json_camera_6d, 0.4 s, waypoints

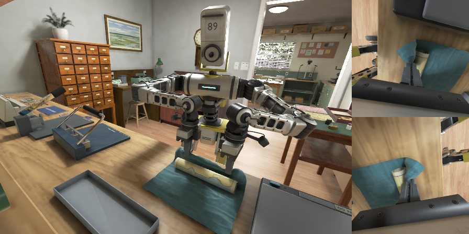R 48 149 657, -4 94 33, 56 -25 79, 3. L 189 187 569, -4 94 34, -56 26 -79, 3. Base. Camera 1224, 4 -94 -34
{"right": {"position": [0.048, 0.149, 0.657], "rotation": [-0.827, -0.220, 0.518, 0.561, -0.254, 0.788], "gripper": 0.003}, "left": {"position": [0.189, 0.187, 0.569], "rotation": [0.828, 0.221, -0.516, -0.560, 0.262, -0.786], "gripper": 0.003}, "base": [0.000, 0.000, 0.000]}

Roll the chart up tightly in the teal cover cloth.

{"right": {"position": [0.017, 0.165, 0.612], "rotation": [-0.827, -0.220, 0.518, 0.561, -0.253, 0.788], "gripper": 0.005}, "left": {"position": [0.158, 0.203, 0.524], "rotation": [0.828, 0.219, -0.516, -0.559, 0.261, -0.787], "gripper": 0.005}, "base": [0.000, 0.000, 0.000]}
